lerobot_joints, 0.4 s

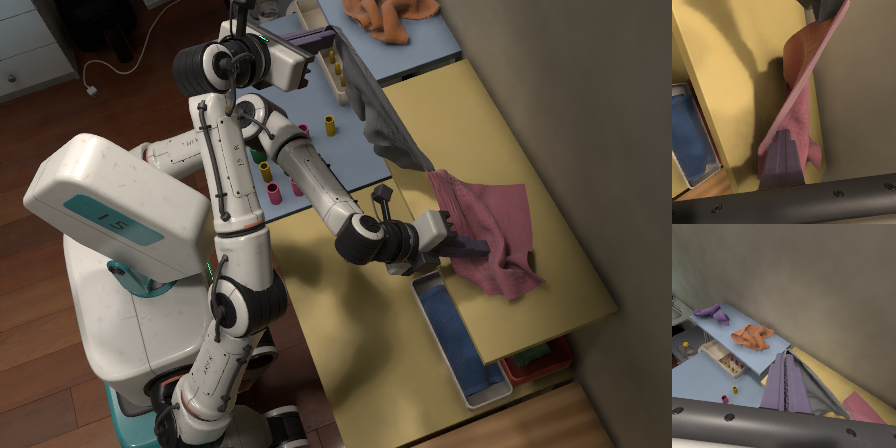R joints 147 -6 -72 48 97 -85 36, 447 142 682, 71 44 -55, 53 -85 0, 2. L joints 118 -10 -92 68 -113 79 -13, 598 -141 377, 79 -8 -61, 61 -6 79, 0. Torso joints 302. Base. Camera 267 -600 1515, 9 46 -88, 93 -35 -9
{"right_j1.pos": 146.7, "right_j2.pos": -5.7, "right_j3.pos": -71.6, "right_j4.pos": 48.0, "right_j5.pos": 96.6, "right_j6.pos": -85.0, "right_j7.pos": 35.6, "right_grip.pos": 1, "left_j1.pos": 117.6, "left_j2.pos": -10.0, "left_j3.pos": -92.1, "left_j4.pos": 68.1, "left_j5.pos": -112.9, "left_j6.pos": 79.0, "left_j7.pos": -13.4, "left_grip.pos": 0, "t1.pos": 302.1, "forward.pos": 0.0, "left.pos": 0.0, "turn_left.pos": 0.0}

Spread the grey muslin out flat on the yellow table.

{"right_j1.pos": 146.8, "right_j2.pos": -6.1, "right_j3.pos": -71.4, "right_j4.pos": 47.6, "right_j5.pos": 97.0, "right_j6.pos": -83.2, "right_j7.pos": 34.6, "right_grip.pos": 0, "left_j1.pos": 117.2, "left_j2.pos": -10.1, "left_j3.pos": -92.1, "left_j4.pos": 68.1, "left_j5.pos": -112.7, "left_j6.pos": 78.7, "left_j7.pos": -13.4, "left_grip.pos": 0, "t1.pos": 302.0, "forward.pos": 0.2, "left.pos": 0.0, "turn_left.pos": 0.0}
